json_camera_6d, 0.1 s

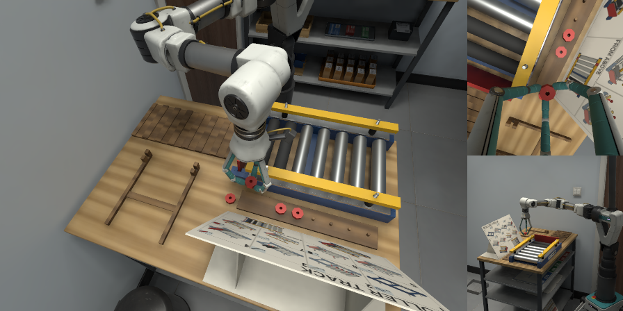R 45 65 636, 7 56 82, -42 76 -49, 25, tips 0 -14 199, 19 12 199, -16 10 199. Base. Camera 683, -7 -57 -82
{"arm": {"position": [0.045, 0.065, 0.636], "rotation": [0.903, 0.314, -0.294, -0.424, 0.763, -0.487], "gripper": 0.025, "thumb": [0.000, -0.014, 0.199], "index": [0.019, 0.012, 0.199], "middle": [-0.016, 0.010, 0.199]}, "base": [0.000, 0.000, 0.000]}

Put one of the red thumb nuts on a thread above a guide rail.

{"arm": {"position": [0.048, 0.056, 0.630], "rotation": [0.984, -0.174, 0.034, 0.162, 0.808, -0.566], "gripper": 0.010, "thumb": [0.000, -0.002, 0.195], "index": [0.000, 0.001, 0.192], "middle": [0.000, 0.002, 0.193]}, "base": [0.000, 0.000, 0.001]}
